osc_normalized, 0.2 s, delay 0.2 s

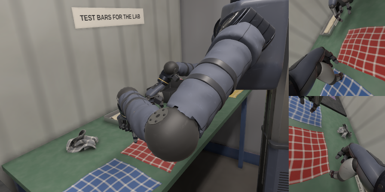R 411 -134 133, 0 0 -100, 85 53 0, 25, tips 15 18 125, 16 73 126, 6 44 74, -10 40 66, -22 39 59. L 430 133 130, 0 0 -100, -46 89 0, 19, tips 15 -23 124, 15 -70 126, 6 -44 74, -10 -40 66, -22 -39 59. Base. Camera 156 809 530, 29 -90 -31, -96 -28 -9

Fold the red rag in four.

[-0.208, 0.079, -0.083, 0.003, 0.007, 0.106, 0.74, 0.004, 0.047, -0.012, 0.008, -0.059, -0.014, -0.004, 0.000, -0.010, -0.004, 0.000, -0.012, 0.000, 0.000, 0.000, -0.124, -0.009, -0.071, 0.003, -0.003, -0.155, 0.59, 0.000, 0.000, 0.000, 0.000, 0.000, 0.000, 0.000, 0.000, 0.000, 0.000, 0.000, 0.000, 0.000, 0.000, 0.000, 0.000, 0.000, 0.000]
